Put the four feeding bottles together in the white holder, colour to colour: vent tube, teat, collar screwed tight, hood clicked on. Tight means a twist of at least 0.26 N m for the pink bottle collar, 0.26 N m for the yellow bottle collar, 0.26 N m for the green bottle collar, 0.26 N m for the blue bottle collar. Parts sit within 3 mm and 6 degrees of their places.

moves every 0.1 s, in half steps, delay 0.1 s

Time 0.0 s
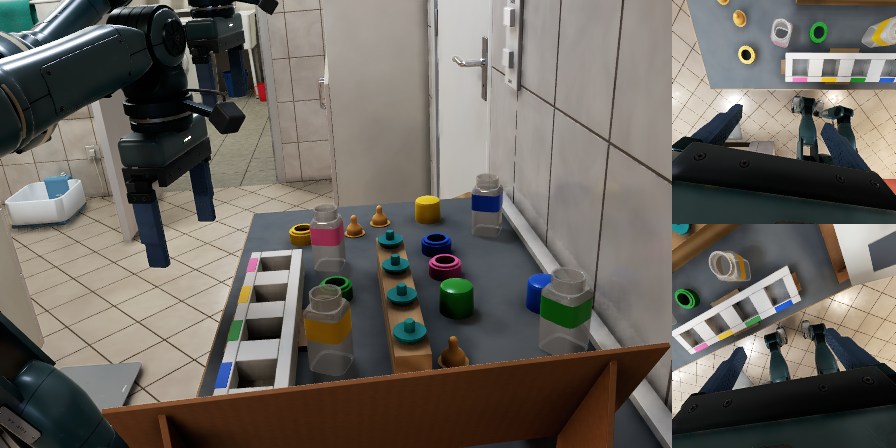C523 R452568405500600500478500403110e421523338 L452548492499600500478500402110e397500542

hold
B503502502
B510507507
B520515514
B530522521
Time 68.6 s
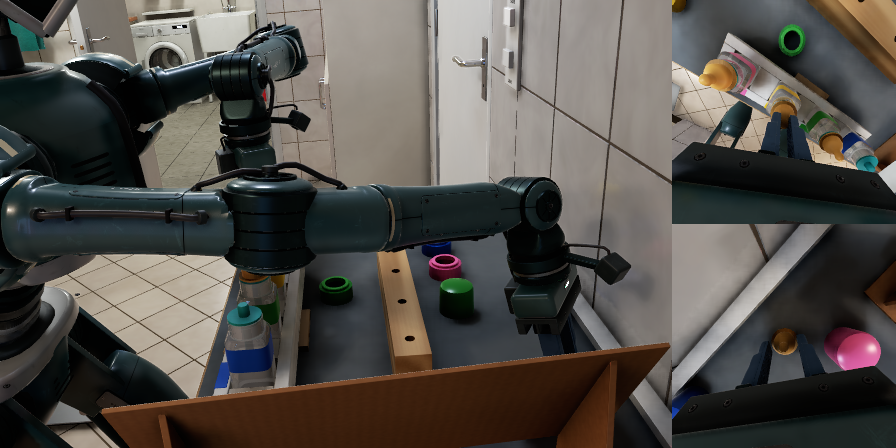C523 R560619402522597486447500415036e480554380 L465587454500600500536500407011e472534529

hold
R500502500
hold
hold
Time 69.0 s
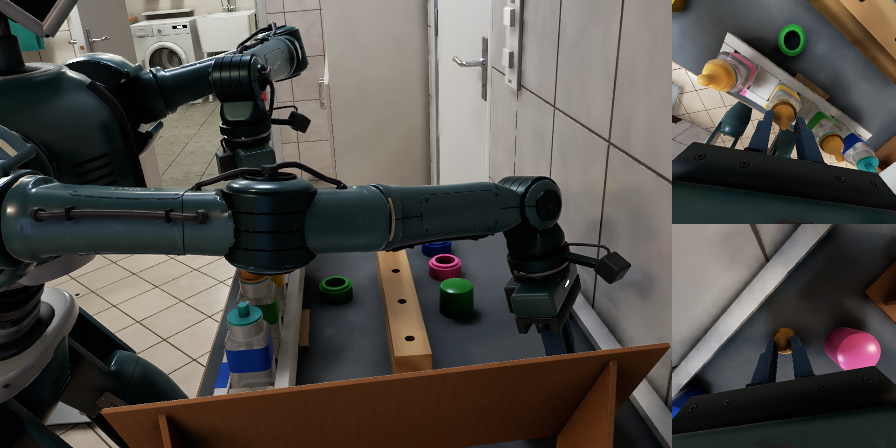C523 R560619402522596486447500415015e480553380 L465588454501600500536500407033e472535529

R500510500502500501497
hold
hold
R497488498500504500496 L500474500
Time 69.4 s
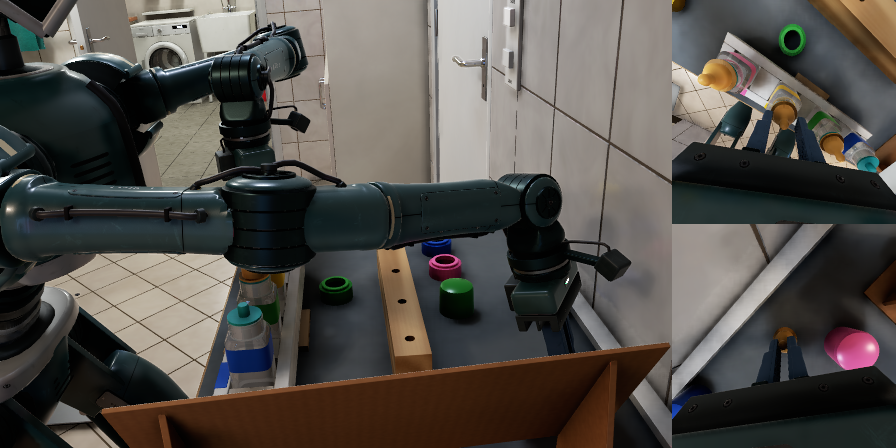C523 R560618402522597486447500415011e480553380 L464588454501600500536500407033e472535529

R490464498500506500504 L502450504
R468448500500506500500 L504448525500498500500
R442450503502508501500 L506462551
R423456502500510503500e484450422 L511474571500498500539e459490569
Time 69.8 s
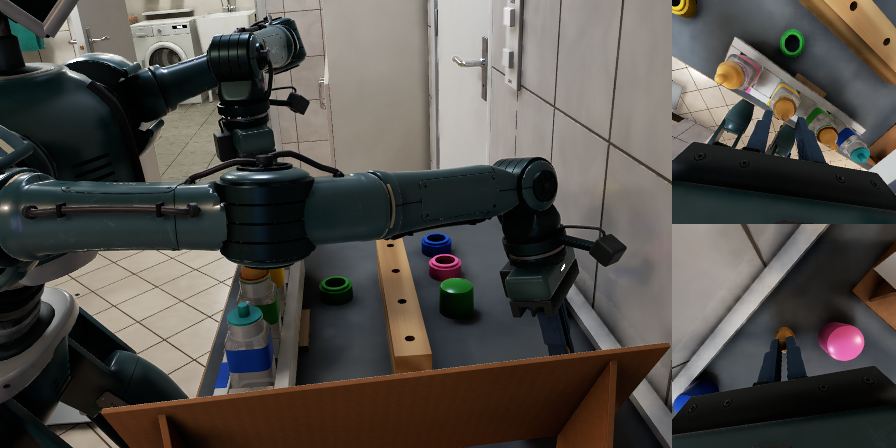C523 R557612402522596486444500417009e480549374 L465580456500600500537500407033e470531531

R410454503499510502500 L513490590500498500500
R400454503499510502500 L514506602500498500500
R396456505500512503500 L515516608502498501500
R397458504500512503500 L516522609502498501500
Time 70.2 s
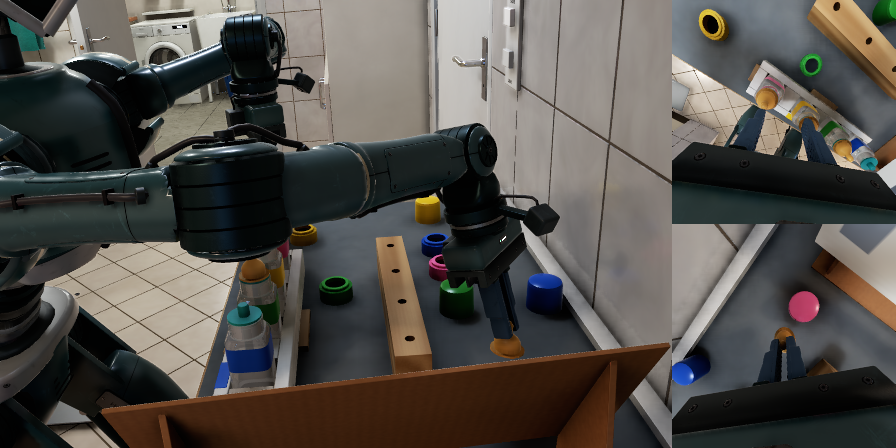C523 R536601402521596484438500422009e474537355 L467578477500600499538499408060e454534554

R397458504499512502500 L516528606
R394458504500512500500 L515534604501496498500
R394460504502512501500 L515542601
R394462504500512503500 L515550596
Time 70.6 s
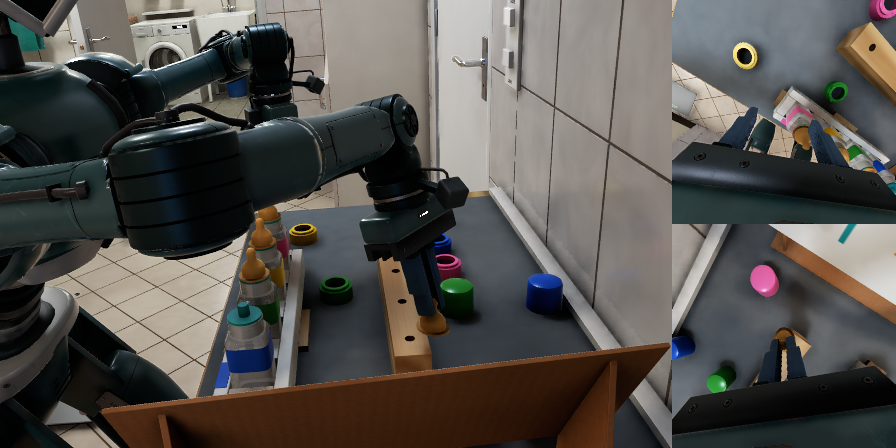C523 R514592403520596482431501427009e468531345 L470584500500600499540499408072e435542568

R396462505500510503500 L514560591502498501500
R396464505499510502500e480470483 L511572581
R394464504499512502500e481468489 L511584569501496498500
R394464504499512502500e483470493 L507586549
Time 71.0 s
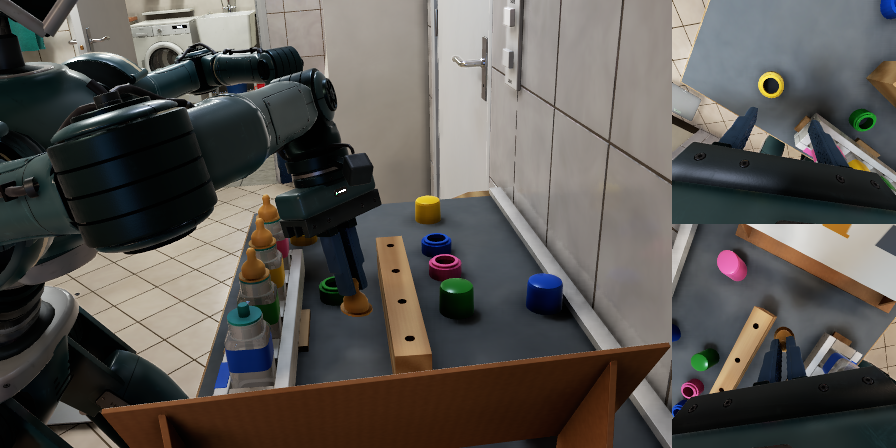C523 R492584403518596481426501433008e464525341 L473598518500600500541500409072e420547573

R394468504500512503500e485472494 L505576528
R402474504500510503500e488472499 L502556511
R416484505499510502500 L500528503
R442494503
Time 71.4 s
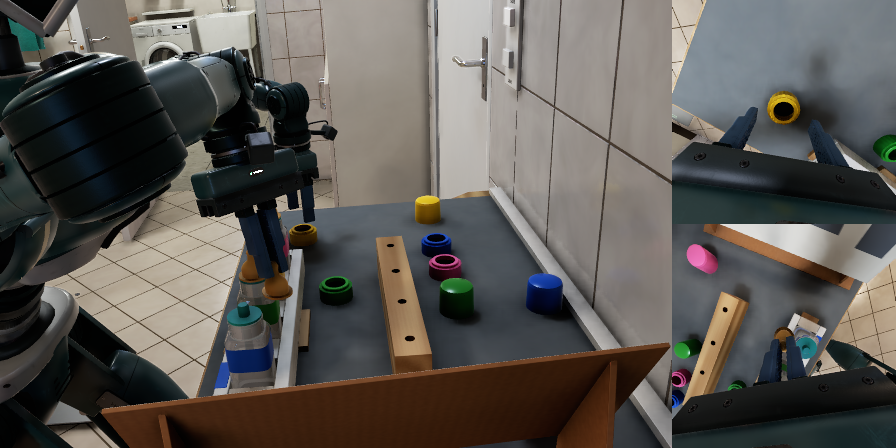C523 R473579404517597480422501438008e461521340 L473612524500600500542500409072e418549574

R472498502
hold
hold
hold
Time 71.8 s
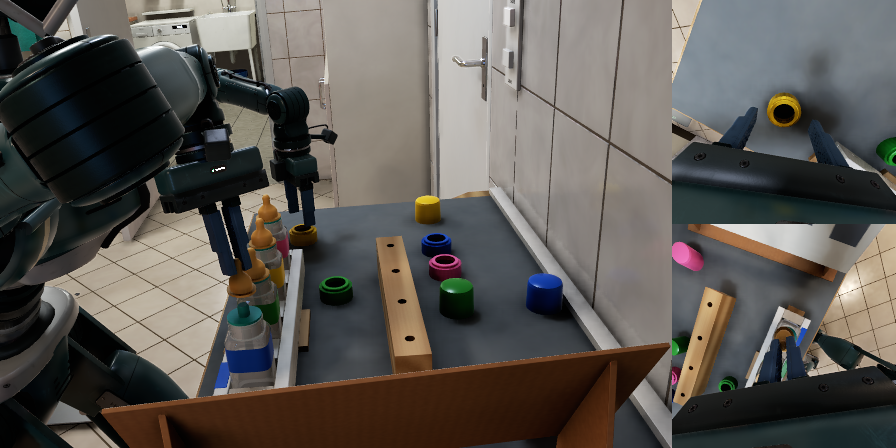C523 R465578404516596479420500440008e461519341 L473612524501600500542500409072e418549574

R499524502 L500518500
R498544503 L500538500
R498536503 L500548500
R500516503 L500544500
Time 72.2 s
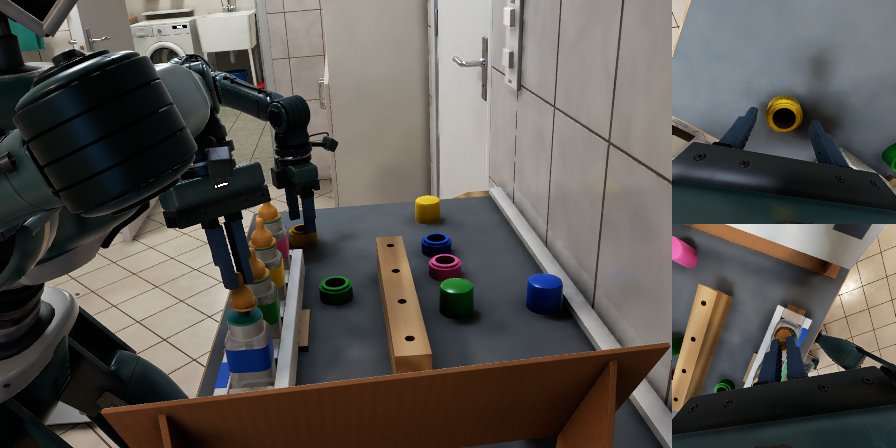C523 R465584404516596479420500440008e463522342 L473619524500600500542500409072e418550574

L500530500
R500508500 L501516498
L501506498
L500502500
